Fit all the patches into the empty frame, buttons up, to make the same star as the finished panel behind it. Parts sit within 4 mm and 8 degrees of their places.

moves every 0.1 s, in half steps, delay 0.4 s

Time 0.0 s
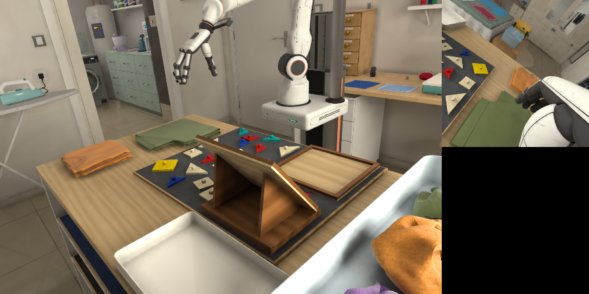C524 R469563593500600500421500438136t521485675i530648677m506649678r482650673l460647646e592482636

hold
Ri499500500m500497500
Ri497500500m500473498r500485502l500497502
Ri494500500m501438479r501441491l502469509
Ri493500499m502423446r502416458l509424494
Rm503444439r503429424l511413454
Rm502476456r501467433l506445432
Rm501495483r501494465l502484452
Rm500498491l499503479
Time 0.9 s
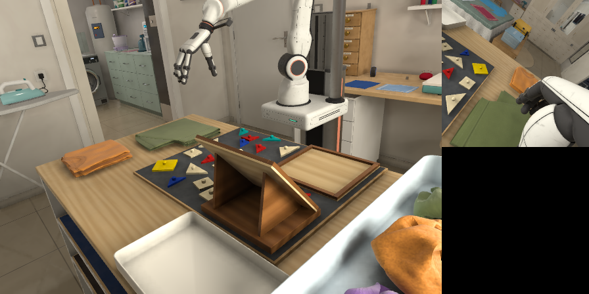C524 R469563593500600500421500438127t521485675i527648677m506618674r482627674l461638650e592482636

Ri499501500m500500494r501501498l501501494
R500488500t500506501i499496500m500500495l501501495
R500468500t500511501i500490500
R501454502t500513501i500488500r500500499
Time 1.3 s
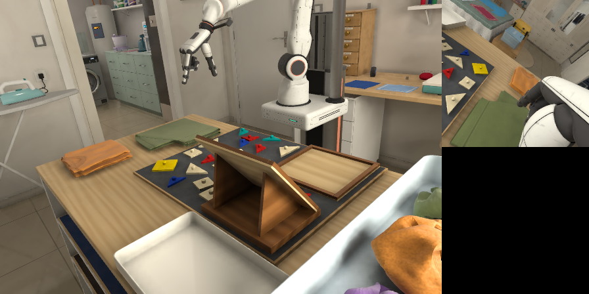C524 R469563593500600500421500438097t521484675i522643678m509562612r485557596l469554592e592482636

R501452502t500513500i500489500
R500464500t500512500i500488500
Rt500513500i500488500
Rt500513500i500489500
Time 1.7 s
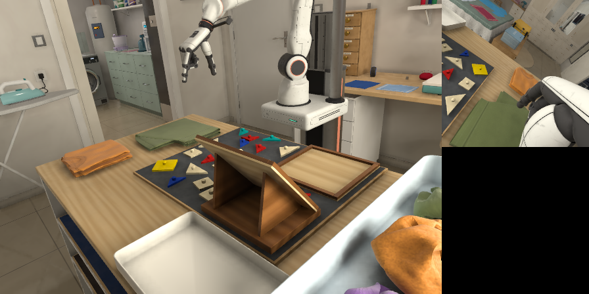C524 R469560593500600500421500438088t522490676i521638678m509562606r486557594l470555585e592482636

Rt500512500i500488495
R501500502t500510499i500488489
Rt500509494i501488482
Rt500510486i502489483 B500504500
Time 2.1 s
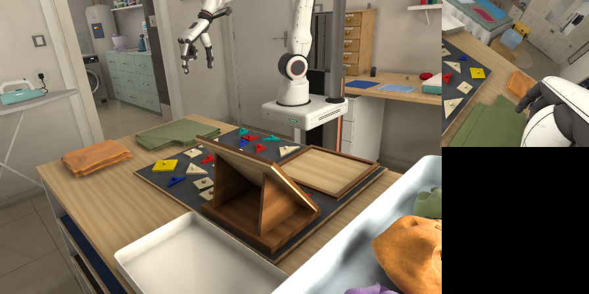C524 R469553593500600500421500438064t522506677i521622678m509562606r486557594l470555585e593482636

Rt500509484i502490490 B500514500
Rt500503491i502490496 B499527500
Rt502505491i501494500 B499540500
Rt502510494i501495500 B499550500
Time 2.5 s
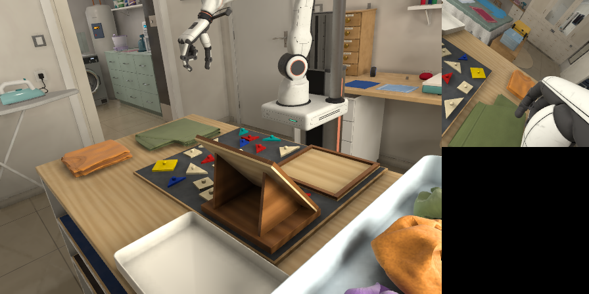C524 R469553593500600500421500438041t522521675i522605667m509562606r486557594l470555585e593482636

Rt502511495i500496500 B499558500
Rt501509498 B499562500
B499563500
Rt500502500i500499500 B499560500
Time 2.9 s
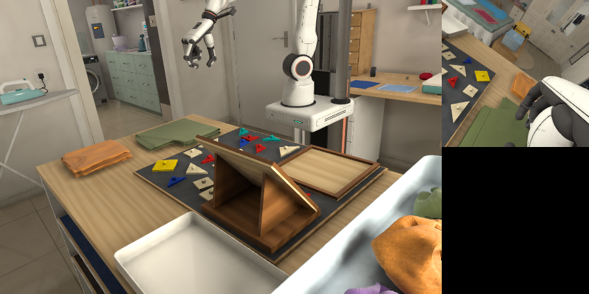C524 R475553585501600500421500438026t522530660i524593656m509562605r486557594l470555585e600482628

B499555500
Rt500501500 B499548500
Rt500499499i500498499 B499538500
Rt501502498i501495498m500500497r500500497l500501497 B499525500
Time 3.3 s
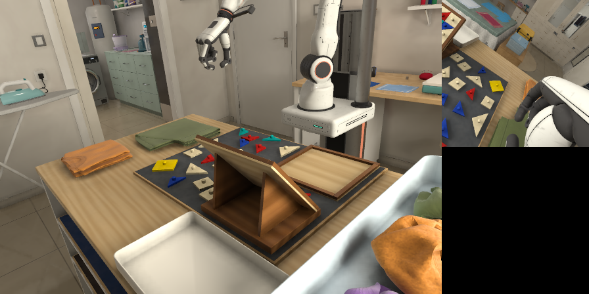C524 R492553564500600500421500438013t524541655i525590657m509561605r486557594l470555585e616482607

Rt500501500i500499500m500501500r500499500l501500500 B500511500
Rr500500501
Rm500500502
Ri500501500m500500501
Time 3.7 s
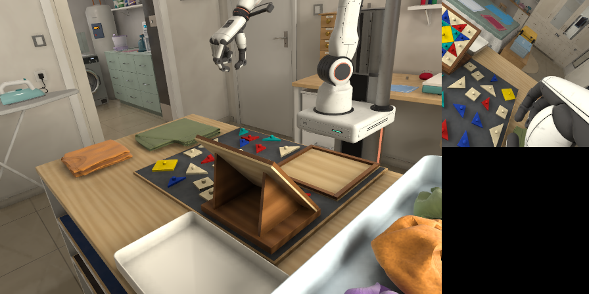C524 R506553548500600501421500438012t524542655i525590657m509561605r486557594l470555585e630482591

hold
hold
hold
hold
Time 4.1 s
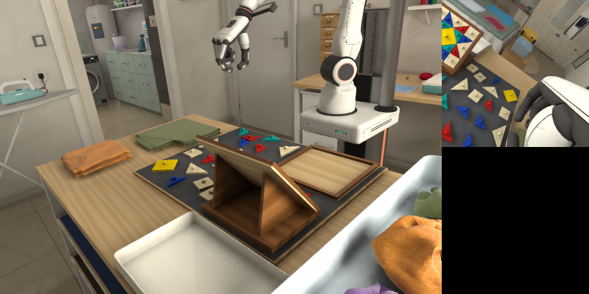C524 R507553546500600501421500438011t524543654i525589657m509562605r486557594l470555585e631482589

R500506500e500506500
R500520500e500520500
R501536502e500536500
R501548502e500544500
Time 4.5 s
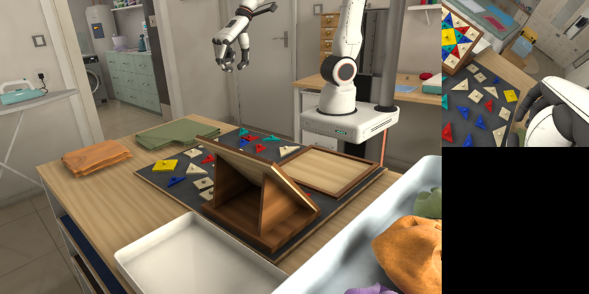C524 R507553546500600500421500438011t524543655i525590657m509562605r486557594l470555585e631482589

R500552500e500544500
R500548500e500544500
R500540500e500542500
R500538500e500540500
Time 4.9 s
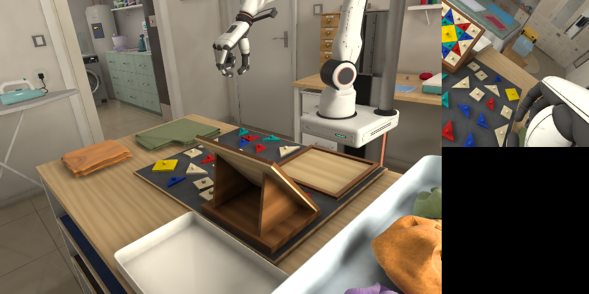C524 R507559546500600500421501438011t524543655i525590657m509562605r486557594l470555585e631486589

R500540500e500540500
R501534502e500540500
R501522502e503538501
hold
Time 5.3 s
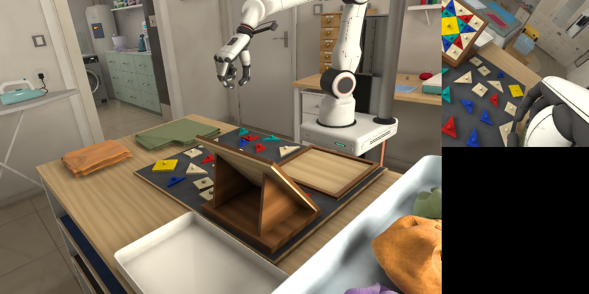C524 R507570546500600500421500438011t524543655i525590657m509562605r486557594l470555585e631495589

hold
hold
hold
hold
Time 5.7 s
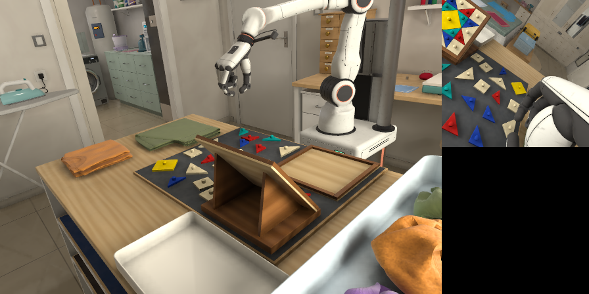C524 R507576546500600500421500438011t524543655i525590657m509562605r486557594l470555585e631504589

R487510494
R471524487502502499500
R449540477502506499500
R436548471500508500500
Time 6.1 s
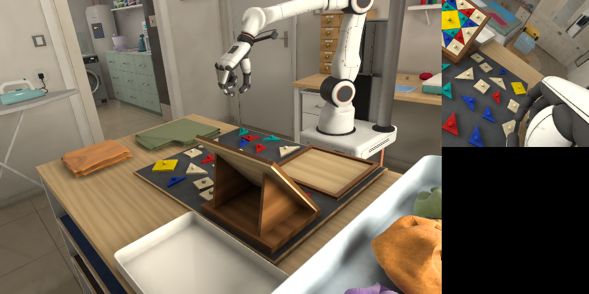C524 R507576546500600500421500438011t524543655i525590657m509562605r486557594l470555585e631504589

R429554468498508501500
R429554468498508501500
R429556468499508503500
R427556469499508503500
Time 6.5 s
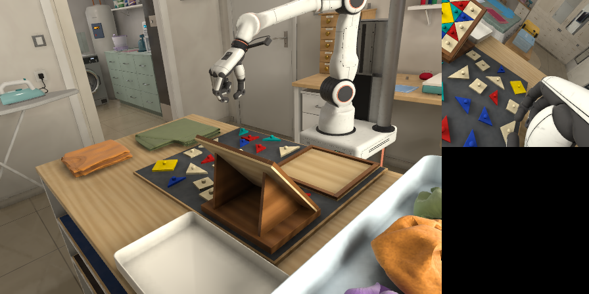C524 R499582543501600501420502441011t524543655i525590657m509562605r486557594l470555585e624503588

R429554468498506504500
R429552468499506505500
R427554469499508505500
R430556470499508503500
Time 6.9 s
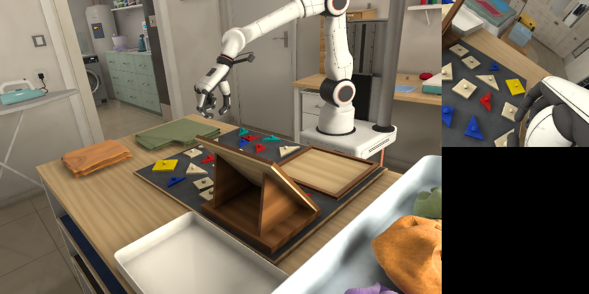C524 R484594536502600501416503445011t524544655i525590657m509562605r486557594l470555585e606504584

R442556474499506503500
R454556479498506504500
R469548488
R482534494
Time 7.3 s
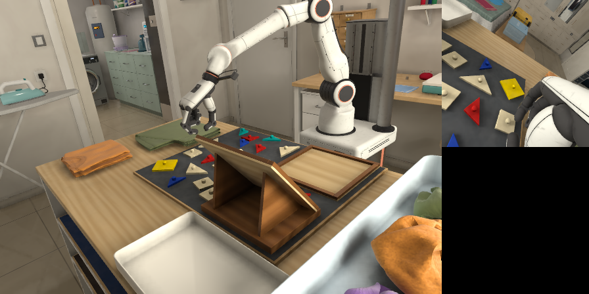C524 R468606529502600501414502449011t524544655i525590657m509562605r486557594l470555585e589508578

R495516499
hold
hold
hold
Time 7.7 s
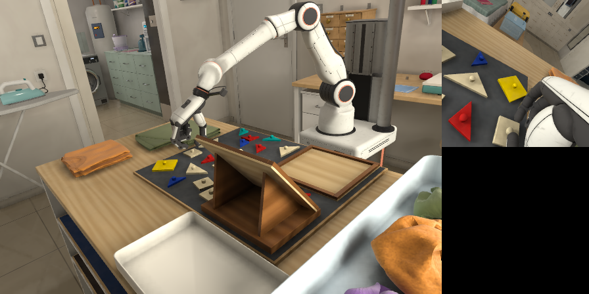C524 R459618525502600501412502452011t524543655i525590657m509562605r486557594l470555585e577513574

hold
hold
R501496502
hold
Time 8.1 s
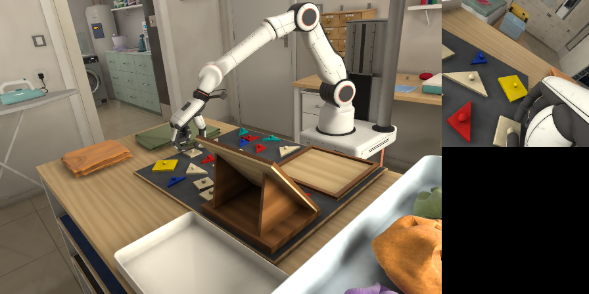C524 R459619525501600500412501452011t524543655i525590657m509562605r486557594l470555585e576514573

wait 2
R502506503t500505500i500495500
R505514504501500502500
R504516502i500495500
R503510501t500503500i501495500
R501506502i501495500
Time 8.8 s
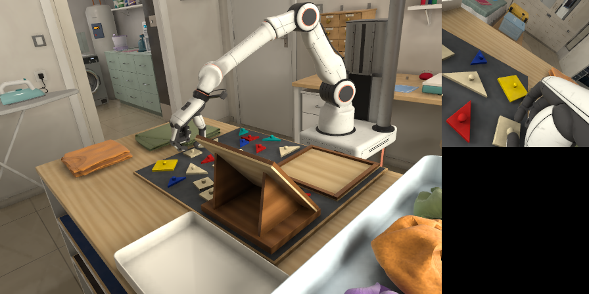C524 R459619525501600500412501452011t524543655i525590657m509562605r486557594l470555585e576514574

Rt500502500i501494500
Rt500498500i500495500
R503500501t500500499i500499499
Rt500503498i500498498m500500497r500500497l500500498
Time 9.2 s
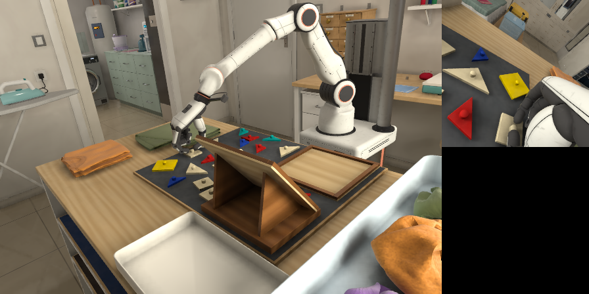C524 R459622526500600501412501452003t524548655i525585657m509562605r486557594l470555585e575514573

Rm500500495r500500496l500500496
Rr500500496l501500496
Rm500500495r500500496l501501496
R503494501m500500496r500500496l501501496
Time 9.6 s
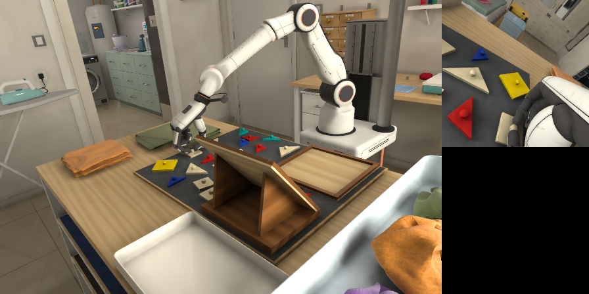C524 R459622526500600501412501452001t524548654i526581657m509562605r486557594l470555585e575514573

R503486501m500500496r500501496
R506474499m500501496r500501497l500501497
R510466497
R519464489r499502498
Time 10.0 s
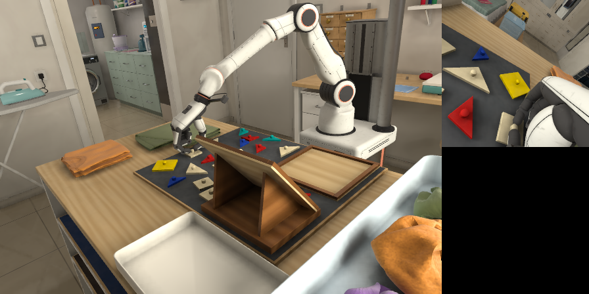C524 R459622526500600501412501452000t524550654i526581656m509562599r486557589l470556580e575514573

R534466479
R556476466
R574486452
R586496445
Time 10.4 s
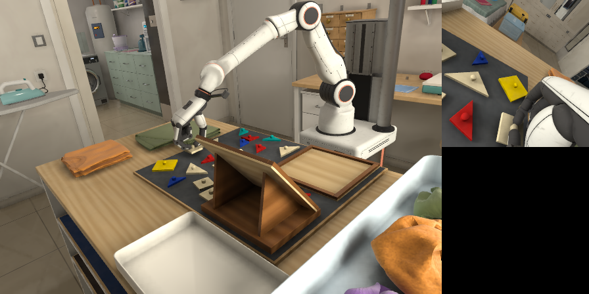C524 R460617525500600501412500452001t524550654i526581656m509563594r486558585l470557576e577513574

R588498444
R586498445
R588498444
R589498446
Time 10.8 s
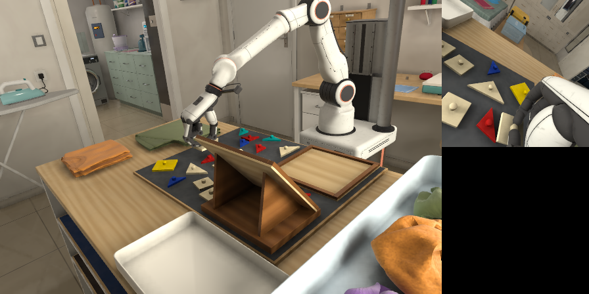C524 R473613516500600501412500452001t524550654i526581656m509563594r486559584l470557576e586509574

R589498446
R589500443
R588500444
R586500445498498497500
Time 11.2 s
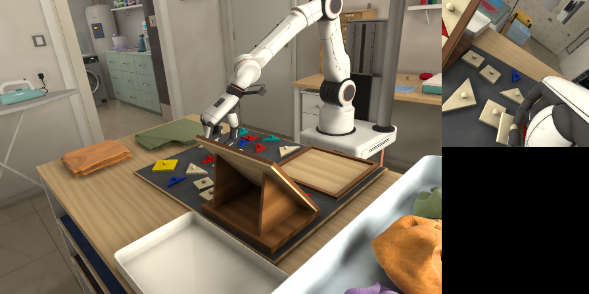C524 R492613504499600501412500452001t524550654i526581656m509563594r486559584l470557576e597506574

R588498444
R588500444
R588500444
R579502452
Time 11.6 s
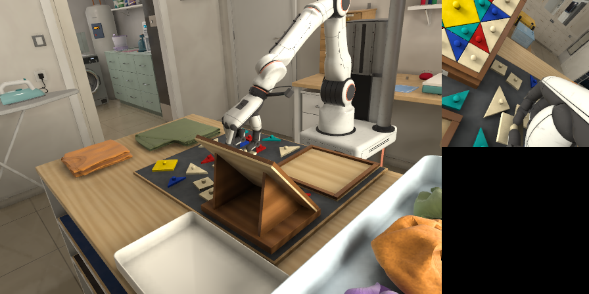C524 R510613492499600501412500452001t524550654i526581656m509563594r486559584l470557576e605504576

R567506459
R548510471
R527512483
R514508492
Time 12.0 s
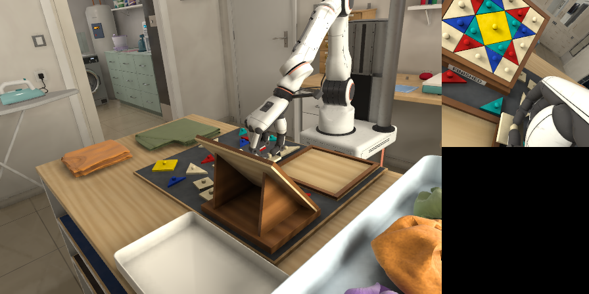C524 R529613479499600501412500452001t524550654i526581656m509563594r486559584l470557576e609504576

hold
R501500502
hold
hold
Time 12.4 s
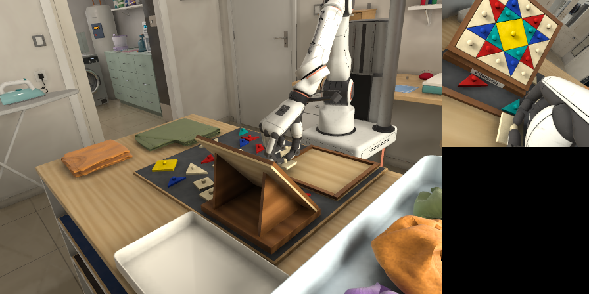C524 R538615473500600501412500452001t524550654i526581656m509563594r486559584l470557576e610504574

hold
hold
R499498503
hold
hold
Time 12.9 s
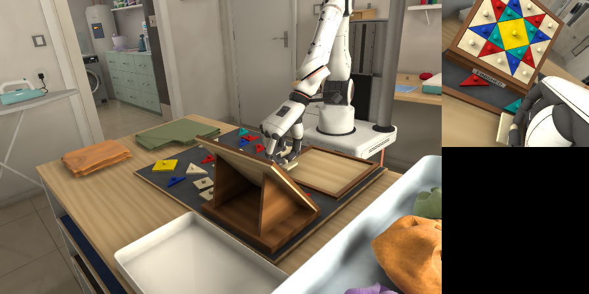C524 R538616473500600500412501452001t524550654i526581656m509563594r486559584l470557576e610504574

hold
R498508504500502500500
R498518504500506500500
R499522505
R499520503
R497514502501500502500
R495510503
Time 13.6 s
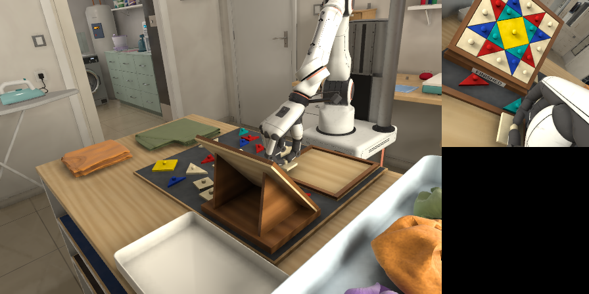C524 R538617474501600500412501453001t524550654i526581656m509563594r486559584l470557576e609504574

R495504503
hold
R499500503
hold
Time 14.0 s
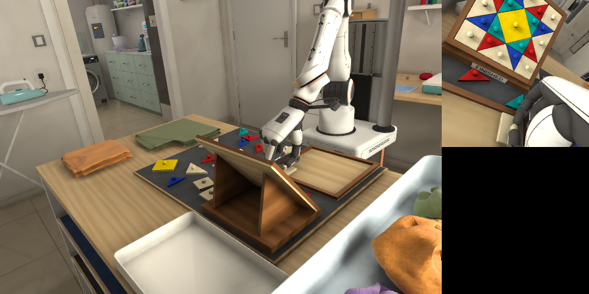C524 R537621474500600501411501454001t524550654i526581656m509563594r486559584l470557576e608505572

Rt500502500
Rt500501500i500499500
Rt500499500i500501500
R499498503t500498500
Rt500498500i500502500
Rt500497500i500503500
Rt500495500i499508500m500500502r500500502l500500501
Rt500497500m500500503r500498504l501498503
Rm500499508r500498507l501497504
Rt500500501i499503501m500499508r500499507l501498504
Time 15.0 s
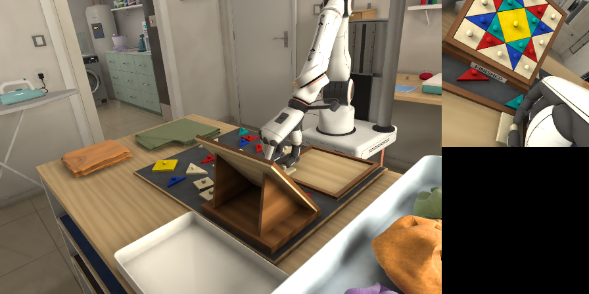C524 R537621474500600501411500454003t524548654i526581656m509563594r486559584l470557576e608505571

Rm500498505r500501504
R501490502i499502501m500500503r500500503l501500502
R499480503m500501502l501500502
R495470503l500500502
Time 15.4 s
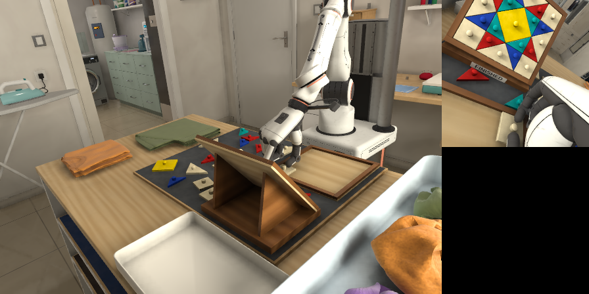C524 R537621474500600501411500454010t524544654i525588656m509562598r486557588l470555579e608505571

R488464503500498500500i500499500l500501502
R471466506500492500500
R450474510499488498500m500500501
R426488510499482498500
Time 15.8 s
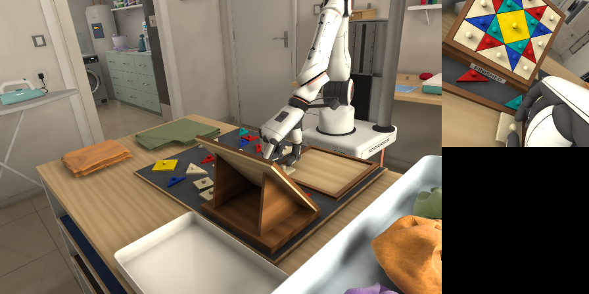C524 R537619474500600501411500454011t524544655i524591657m509561604r486557593l470555582e608504572

R408496507500478500500
R401498499498476501500
R402498489498474501500
R407498477498474501500
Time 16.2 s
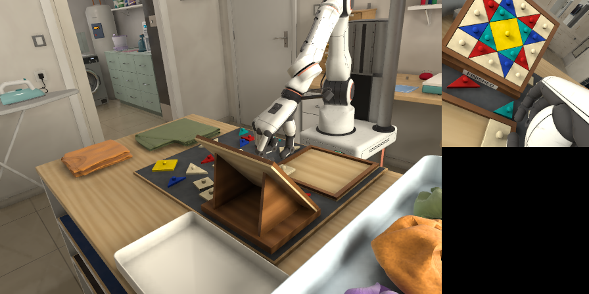C524 R531613475500600501414501450011t524544655i525590657m509562605r486557594l470555584e608504574

R409498466498474501500
R413498453497472502500
R421500443497472502500
R430500435498474501500
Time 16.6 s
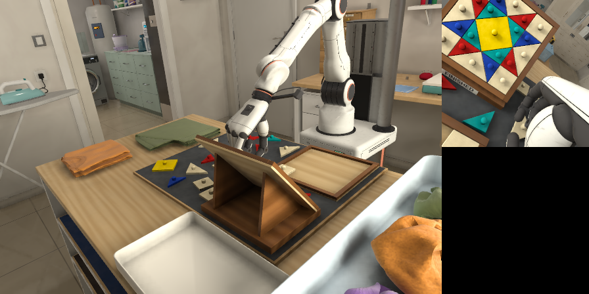C524 R511612475501600501424502435011t524544655i525590657m509562605r486557594l470555584e598507567

R437500428498476501500
R451510431497480502500
R466522444497484502500
R481526460497490502500
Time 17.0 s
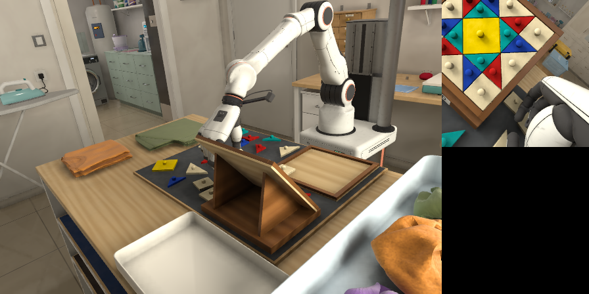C524 R492612465501600502440502420011t524544655i525590657m509562605r486557594l470555584e582515557

R490524476497494502500
R498514489
R501504497
hold
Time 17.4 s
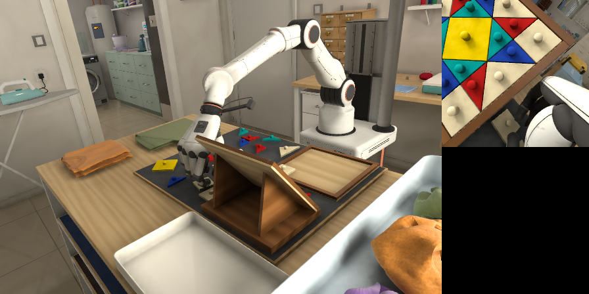C524 R480615451501600502453502412011t524544655i525590657m509562605r486557594l470555584e569528546

hold
hold
hold
hold
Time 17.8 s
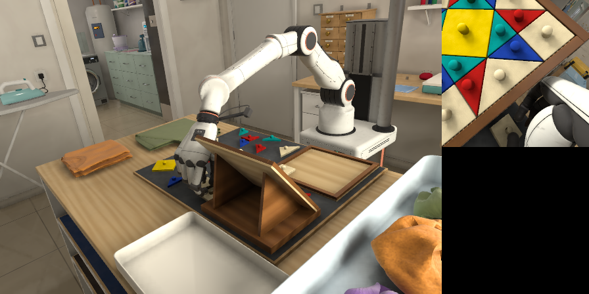C524 R479618448500600501455501411011t524544655i525590657m509562605r486557594l470555584e566531544

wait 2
R504506502t501504500i501495500
R507514503499500498500
R507516503t500504500i500495500
R502512503t500503500i501495500
R501506502i501495500
Rt500503500i501495500
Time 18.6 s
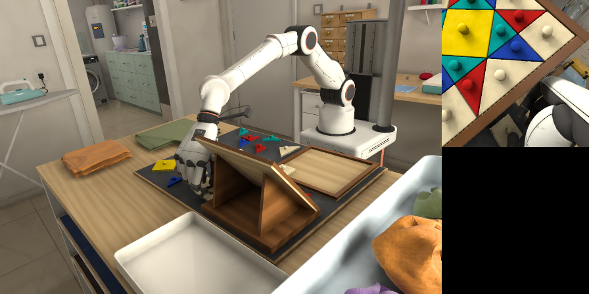C524 R479619448500600501455500411010t524545655i525589657m509562605r486557594l470555584e567531544

Rt500499500i500498500
Rt500501499i500498499m500500499r500500499l500500499
Rt500502498i500498498m500499495r500500496l501501496
Rt500504498i500496498
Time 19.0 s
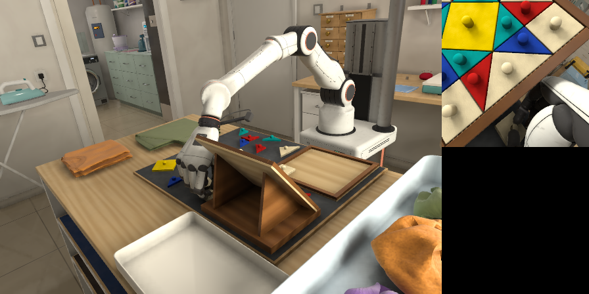C524 R479622448501600500455501411002t525549655i526583657m509562605r486557594l470555584e566532544

R501496502m500500495r500500496l501501496
R501488502m500500495r500500496l500501497
R501480502r500500496l500501497
R503470505500502500500m500500496r500501497l500501497
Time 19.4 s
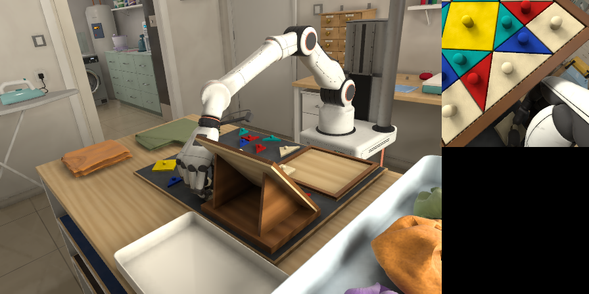C524 R480622448501600500455501411001t524549654i526581656m509562602r486557591l470556582e566532544

R507466512500504500500
R516464526500510500500m500501498r500502498
R527466540500518500500
R541478555500526500500
